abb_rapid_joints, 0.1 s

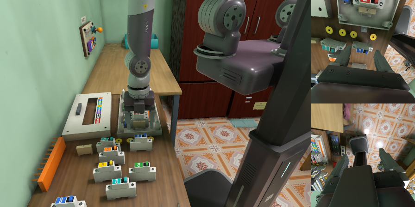R joints -8 12 3 118 0 47 8, 387 -143 371, 0 0 -100, 0 -100 0, 94. L joints 81 11 69 94 3 6 73, 98 437 109, 0 -1 -100, -40 -92 1, 68. Torso joints 829. Base. Camera -372 630 502, 75 -40 -52, -46 -89 2
T_ROB_R: MoveAbsJ [-7.6,11.9,3.0,117.7,0.1,47.5,7.6], vmax, fine, tool0;
T_ROB_R: g_MoveTo 94.0;
T_ROB_L: MoveAbsJ [81.5,11.4,69.2,94.1,2.5,5.9,72.7], vmax, fine, tool0;
T_ROB_L: g_MoveTo 68.1;
Set_torso [828.8];
Set_base [0.0,0.0,0.0];

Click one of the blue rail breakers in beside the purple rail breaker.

T_ROB_R: MoveAbsJ [-7.7,11.9,3.0,117.7,0.0,47.4,7.7], vmax, fine, tool0;
T_ROB_L: MoveAbsJ [82.9,11.8,69.2,93.5,-1.6,5.9,75.3], vmax, fine, tool0;
Set_base [0.0,0.1,0.0];
